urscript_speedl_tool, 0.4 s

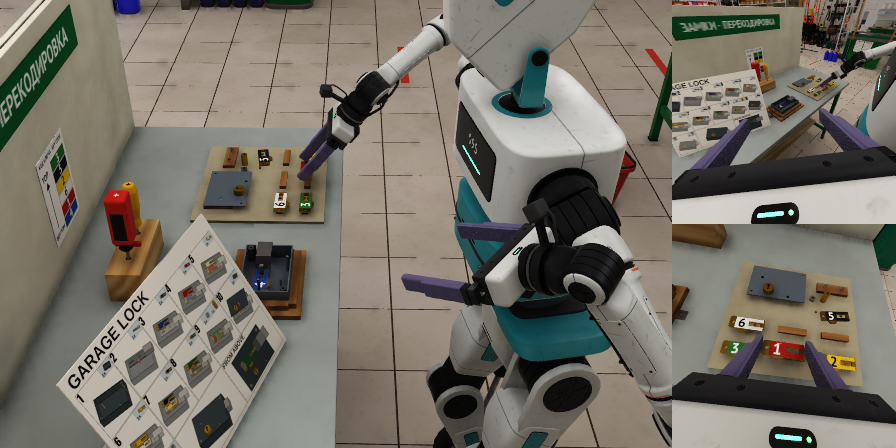R -76 983 1577, -61 79 2, 2 0 100, 77. L 155 724 903, -64 41 65, 67 -13 74, 128. Base. Camera 1043, 0 59 81, 100 0 0

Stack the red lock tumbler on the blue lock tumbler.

speedl(in_tool([0.052, -0.200, -0.005, 0.00, 0.00, 0.00]), a=5) # right
rq_move(122) # right
speedl(in_tool([0.000, 0.000, 0.000, 0.00, 0.00, 0.00]), a=5) # left
rq_move(0) # left
set_base([0.000, 0.000, 0.000])
